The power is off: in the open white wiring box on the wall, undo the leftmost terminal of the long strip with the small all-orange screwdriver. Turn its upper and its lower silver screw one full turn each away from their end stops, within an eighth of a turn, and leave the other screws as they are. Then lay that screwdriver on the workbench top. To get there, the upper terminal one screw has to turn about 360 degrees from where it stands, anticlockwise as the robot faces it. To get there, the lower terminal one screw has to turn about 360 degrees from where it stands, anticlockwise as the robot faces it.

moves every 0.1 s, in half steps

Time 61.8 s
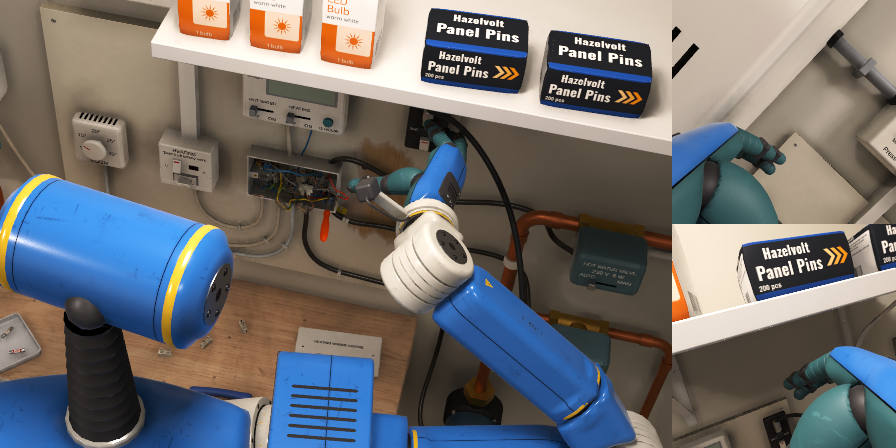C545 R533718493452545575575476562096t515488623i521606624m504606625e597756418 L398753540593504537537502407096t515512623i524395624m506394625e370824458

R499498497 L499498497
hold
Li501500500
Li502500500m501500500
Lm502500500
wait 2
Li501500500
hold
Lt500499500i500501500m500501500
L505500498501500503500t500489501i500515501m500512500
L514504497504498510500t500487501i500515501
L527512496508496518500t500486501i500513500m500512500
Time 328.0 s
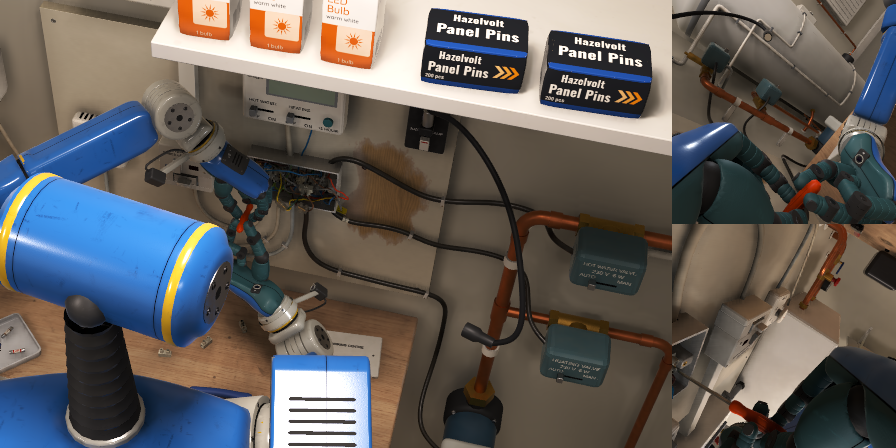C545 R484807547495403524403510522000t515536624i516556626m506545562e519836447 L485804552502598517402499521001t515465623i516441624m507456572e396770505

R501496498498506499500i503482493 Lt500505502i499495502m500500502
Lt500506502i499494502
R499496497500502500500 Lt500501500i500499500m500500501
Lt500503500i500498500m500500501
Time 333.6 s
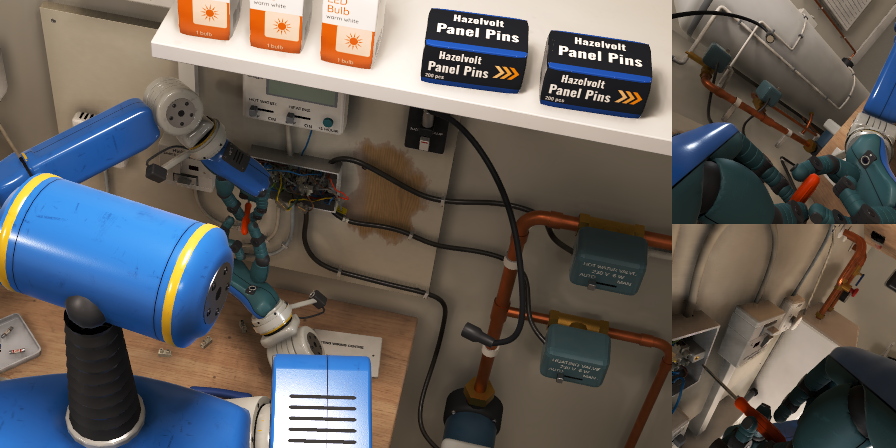C545 R484806547498403525406510534012t516528624i515565626m506544574e515837443 L485804552503599513402500521000t519460623i516442625m507455563e397769505

R500498496503488499500 L493498495477498482500
R500496496503488499500 L494500498474498479500
R501496498502488501500 L495498502472498478500
R501496498503488499500 L494498504476500480500
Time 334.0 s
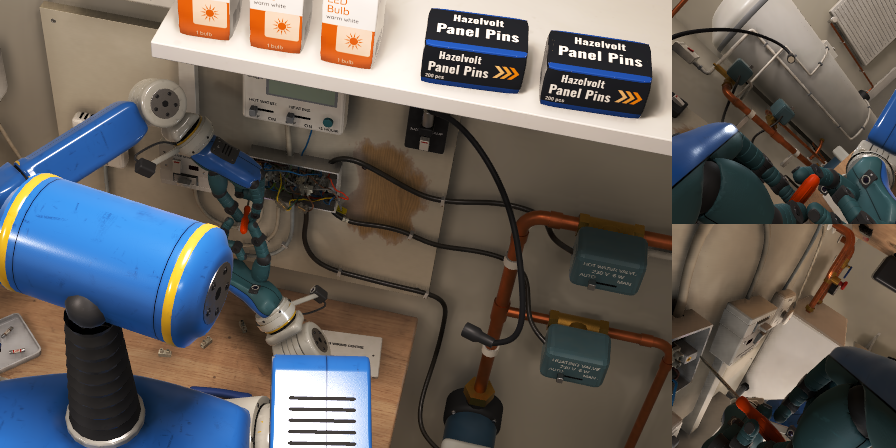C545 R484806547496403524404510526011t516528624i515565626m506544574e517837445 L484804552517598495403517518000t518460623i516442625m507455563e397773504

R502496501501488498500 L494498504479500483500
R502496501500492500500 L497498503484500487500
R502496501500494500500 L497498501489500491500
L498498499493500495500t500472486i507534481
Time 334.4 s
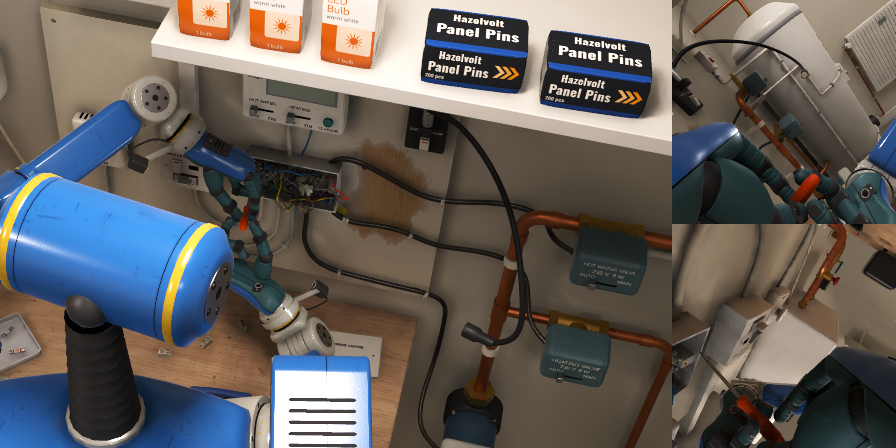C545 R484806547494403523403511521011t516528624i515565626m506544574e519836447 L484804553525596485405527516000t518460623i516442625m507455563e399776504

hold
hold
L501496498509506499500
L501496498514512497500
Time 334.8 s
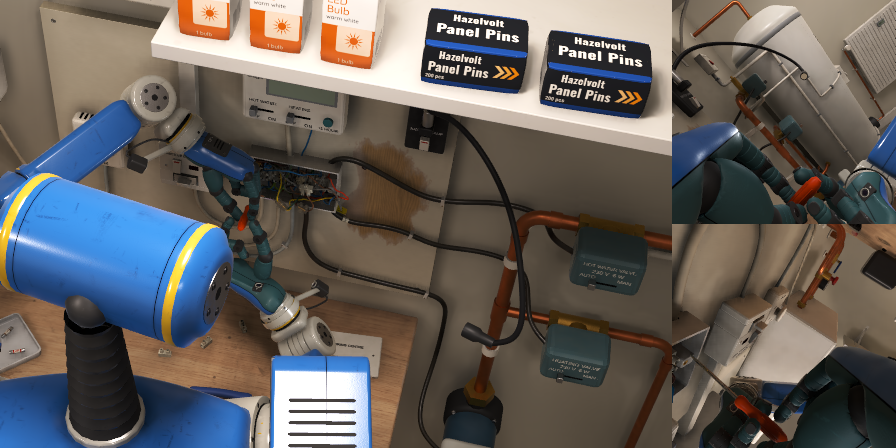C545 R484806547494403523403511520011t516528624i515565626m506544574e519836448 L484804553525596487406527519000t516461623i516442625m507455563e400776504

L501494498519518497500
L499496497517518496500
L501496498514514497500
L501498498510510497500
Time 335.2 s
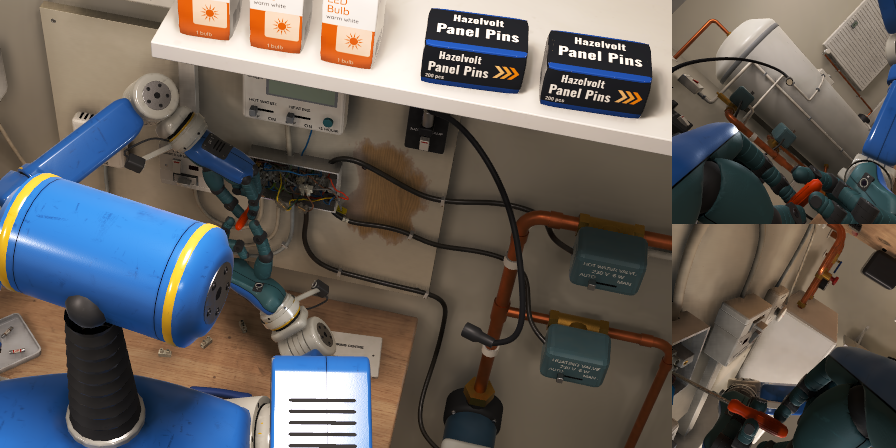C545 R484806547494403523403511521011t516528624i515565626m506544574e519836448 L484804553527596494409527531000t515461623i516442625m507455563e401776504

L499496497506506500500
hold
hold
hold
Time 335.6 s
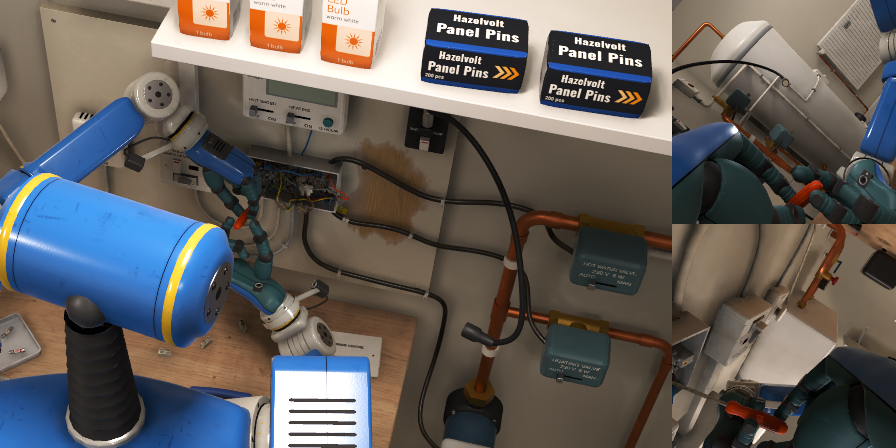C545 R484806547494403523403511521011t516528624i515565626m506544574e519836448 L484804553526596495410526534000t515461623i516442625m507455563e401776504

R499498493 L500498496496492499500
R497498490 L500498496494484500500
L497498497491478501500
L497496497492480503500
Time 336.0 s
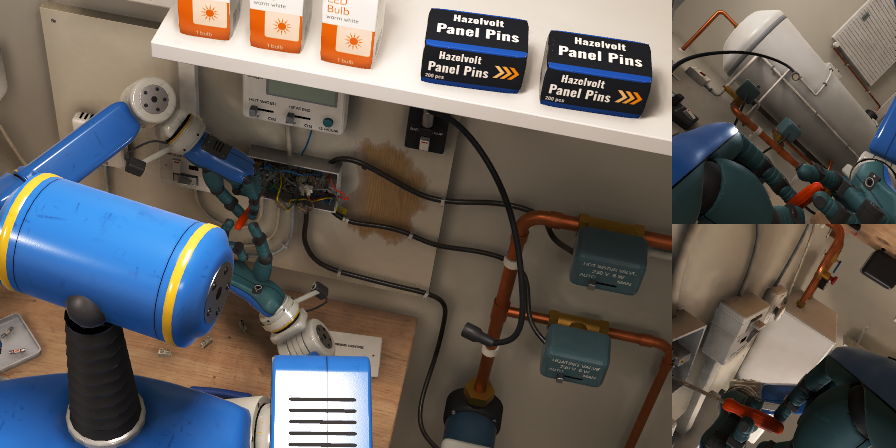C545 R484806546494403523403511521011t516528624i515565626m506544574e519836447 L484804553527596494407527523000t514461623i516442625m507455563e398777504

L498498495493482501500
R499496497 L500498496496488500500
Lt506471486
L501496498500498500500
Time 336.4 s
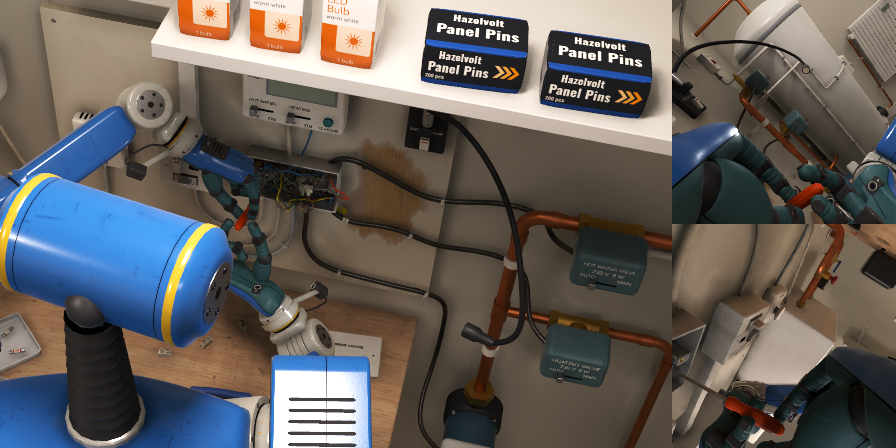C545 R484806546494403523403511521011t516528624i515565626m506544574e519836447 L484804553526596493405527516000t514461623i516442625m507455563e396778503

hold
hold
L499496497497494501500
L499496497497490501500
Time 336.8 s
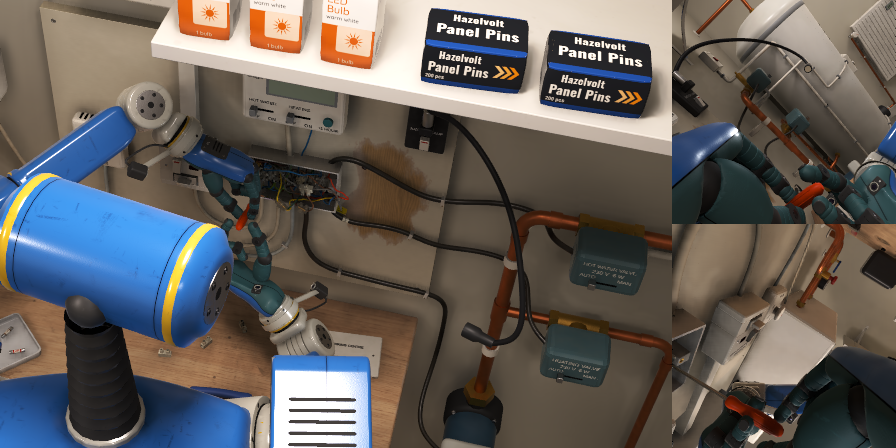C545 R484806546494403523403511521011t516528624i515565626m506544574e519836447 L484804553526596493405527513000t515461623i516443625m507455563e396778503

L499496497496488500500
L500496496497490501500
L499496497498494499500
hold
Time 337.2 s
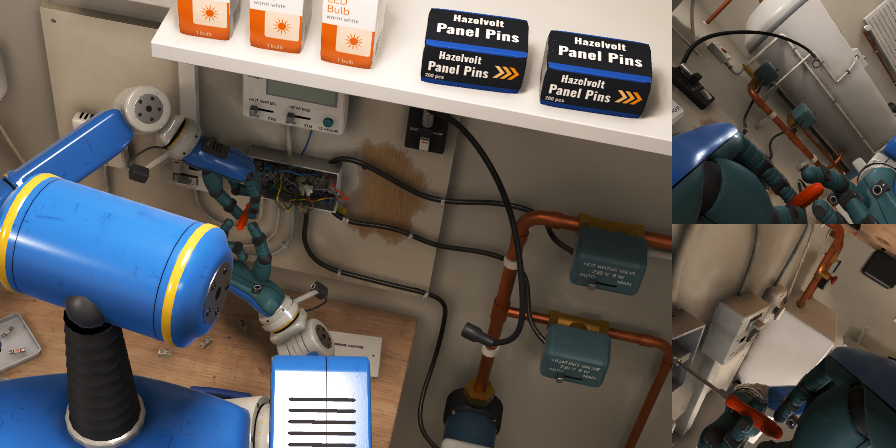C545 R484806546494403523403511521011t516528624i515565626m506544574e519836447 L484804553526596493404527507000t515461623i516443625m507455563e394779503

hold
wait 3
R500496500 L501496496
R501498503
R501498503
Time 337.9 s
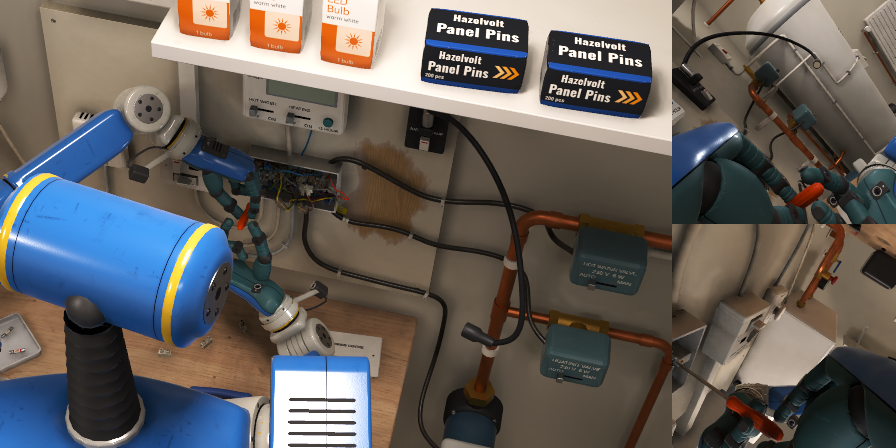C545 R484806547494403523403511520011t516528624i515565626m506544574e519836447 L484804553527596492404527507000t515461623i516443625m507455563e394779503

R501498503 L502498501
R501496503 L501498503t507470485i507532481
R501496503 L501498503
R503496503 L501496503
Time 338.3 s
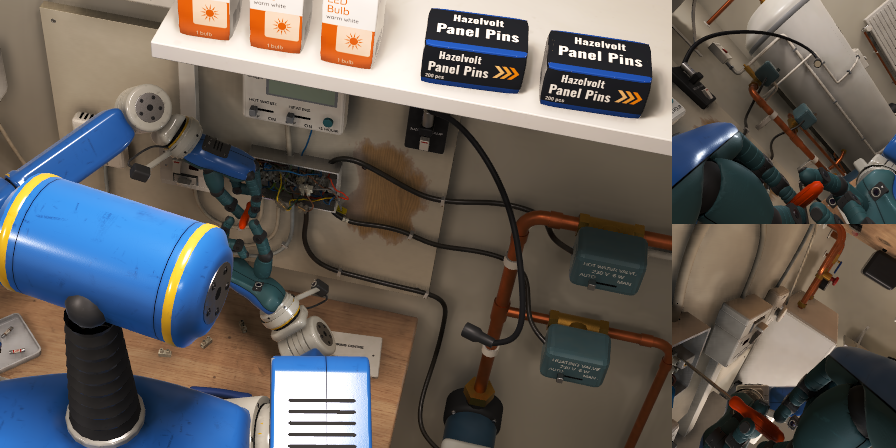C545 R484806548494403523403511521011t516528624i515565626m506544574e519836448 L485804554527596493404527507000t515461624i516443625m507455563e395778503

R500498504 L501496503
L501496503
R499496502 L501498503
R502496501 L501496503t502469484i507531482
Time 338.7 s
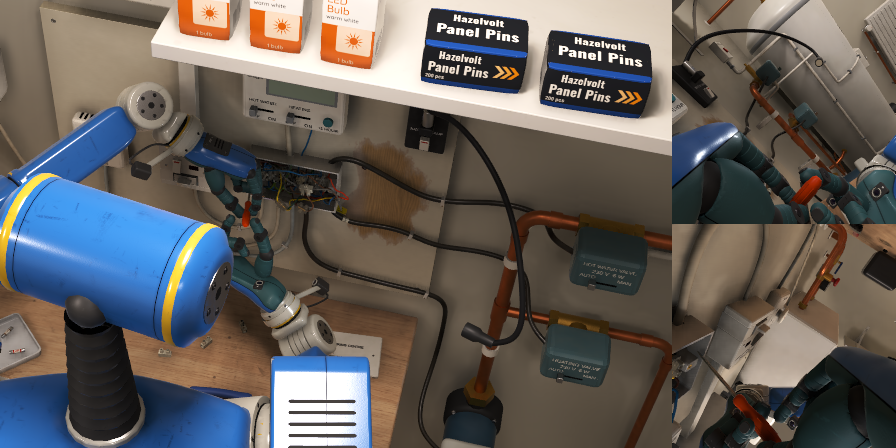C545 R484806549494403523403511521011t516528624i515565626m506544574e519835449 L485804555527596492404527507000t518462624i516443624m507455563e396778503

R502496501
hold
L499498497
hold
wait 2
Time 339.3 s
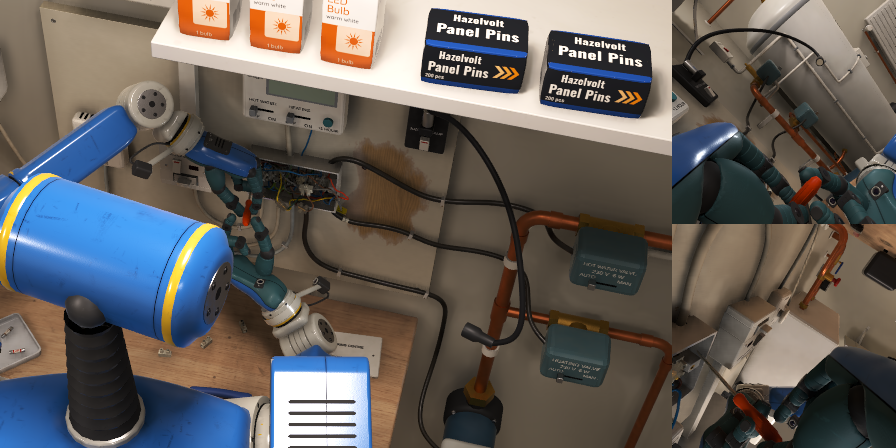C545 R484806549494403523403511521011t516528624i515565626m506544574e519835450 L485804555527596492404527507000t518462624i516443624m507455563e396778503

R497498492 L499496491t501472487i506529484e496494500
R495498485 L497496486t500478490i505524488
R495496481e504504489 L497496481t500482493i504520491
R497496481e506506490 L496498483t500484494i503518492
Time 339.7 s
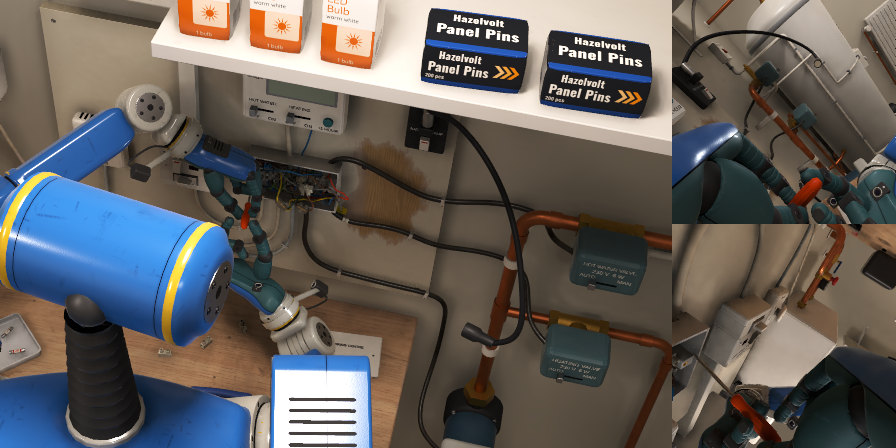C545 R484806547494403523403511521011t516528624i515565626m506544574e519835448 L485804553527596493404527507000t517463624i516443624m507455563e394778503

R499496487 Lt500486495i503516493
L499498493t500487496i503514495
L500498496t499488496i502513495
Lt500488496i502512495
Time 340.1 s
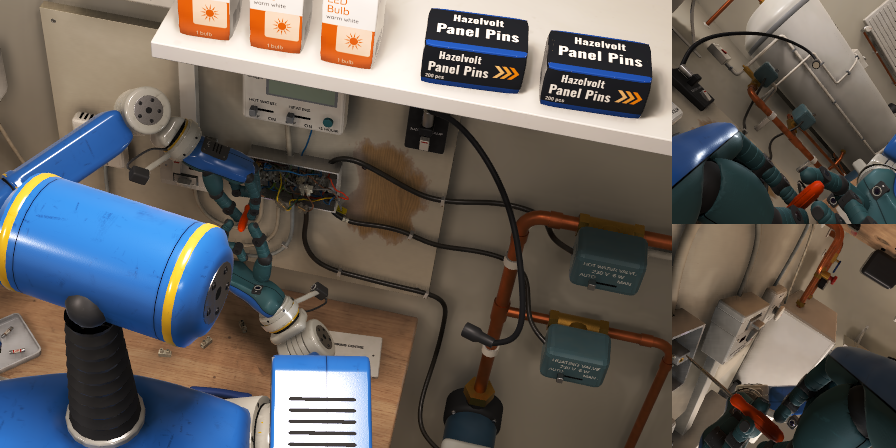C545 R484806546494403523403511521011t516528624i515565626m506544574e520836446 L484804552527596493404527507000t516464624i516443625m507455563e393778503

Lt500489496
Li502511496
hold
Li502510497
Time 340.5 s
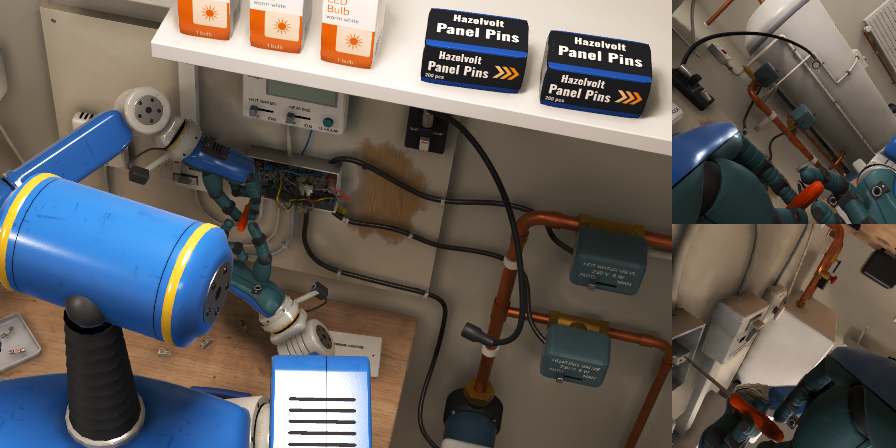C545 R484806546494403523403511521011t516528624i515565626m506544574e520836446 L484804552527596493404527507000t516464624i516443625m507455563e393778503

Lt501489497
hold
Lt501490497i501511496
hold
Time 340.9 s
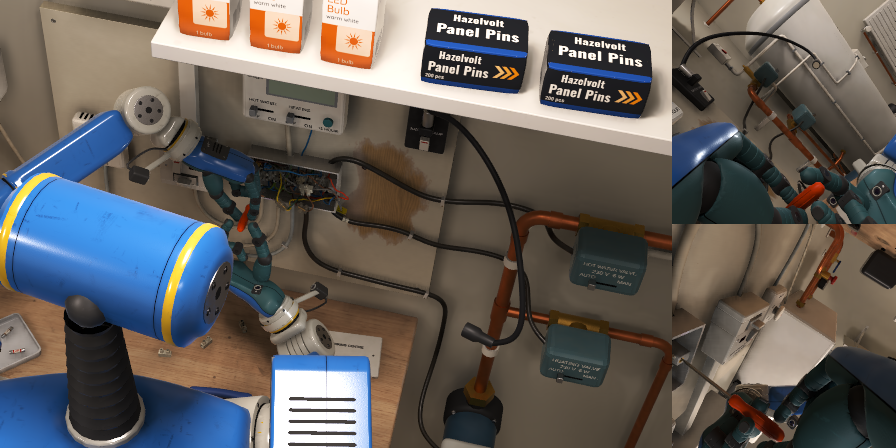C545 R484806546494403523403511521011t516528624i515565626m506544574e520836447 L484804553527596492404527507000t515463624i516443625m507455563e393778503

hold
R501496498 L502494501
R502494501
R503494503 L504492501
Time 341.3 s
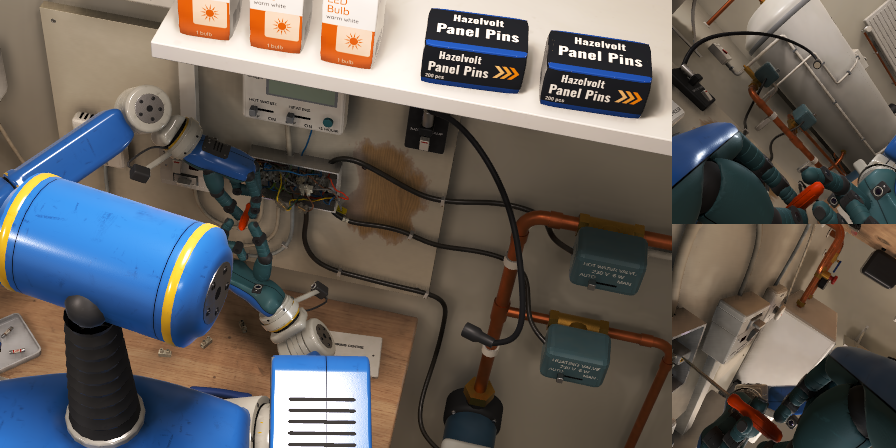C545 R484806546494403523403511521011t516528624i515565626m506544574e520836447 L485803553527596492404527507000t515464624i516443625m507455563e394778503

R503494503 L504492501
R502494501
hold
R501496498
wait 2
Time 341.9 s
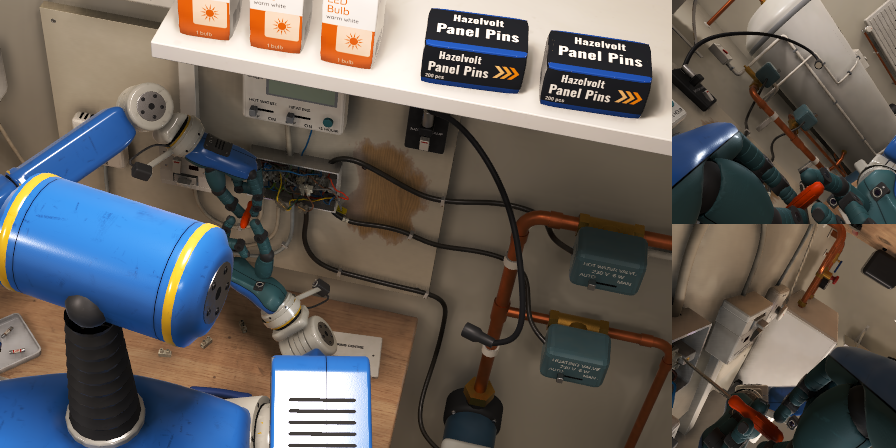C545 R484805547494403523403511521011t516528624i515565626m506544574e520836447 L485803553527596492404527507000t515464624i516443625m507455563e395777503

R501496498 L501496498
R503496499 L503496499
hold
hold
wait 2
